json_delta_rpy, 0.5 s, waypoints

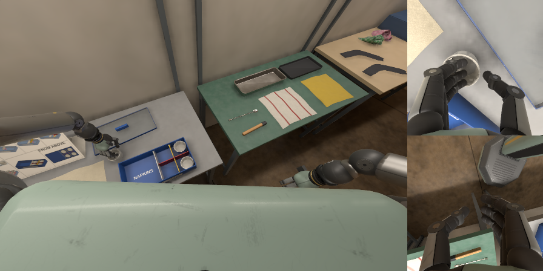R 229 -399 141, -4 14 -99, -33 93 15, 21, tips 0 -20 144, 23 19 146, 0 19 146, -23 19 147. L 418 546 54, 1 0 -100, 97 -23 1, 30, tips 0 24 145, 23 -23 147, 0 -23 147, -23 -23 146. Base. Camera 118 2 823, 47 1 -88, 3 -100 0

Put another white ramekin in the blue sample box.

{"right": {"position": {"x": 0.0, "y": 0.1, "z": 0.0}, "rotation": {"roll": 0.1, "pitch": 0.0, "yaw": 0.0}, "thumb": {"thumb_x": 0.0, "thumb_y": -0.4, "thumb_z": 0.1}, "index": {"index_x": 0.0, "index_y": -0.8, "index_z": 0.0}, "middle": {"middle_x": 0.0, "middle_y": 0.1, "middle_z": -0.1}, "ring": {"ring_x": 0.0, "ring_y": -0.1, "ring_z": 0.0}}, "left": {"position": {"x": -0.2, "y": -0.7, "z": -12.3}, "rotation": {"roll": -0.1, "pitch": 0.1, "yaw": 0.0}, "grip": 0.24, "index": {"index_x": 0.0, "index_y": 0.4, "index_z": -0.1}, "middle": {"middle_x": 0.0, "middle_y": 0.7, "middle_z": -0.1}, "ring": {"ring_x": 0.0, "ring_y": -0.1, "ring_z": -0.1}}}
